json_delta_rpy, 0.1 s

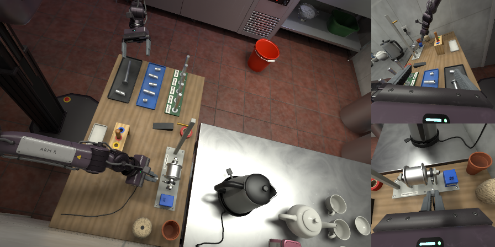R 586 -455 99, 67 -7 -74, -15 -99 -5, 8. L 430 92 183, 12 -94 -33, -90 4 -43, 110. Base. Camera 532 -642 1005, 17 44 -88, 98 5 21

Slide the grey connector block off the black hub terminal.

{"right": {"position": {"x": -0.8, "y": 1.0, "z": 14.1}, "rotation": {"roll": 2.4, "pitch": 0.0, "yaw": -2.3}, "grip": 0.00}}
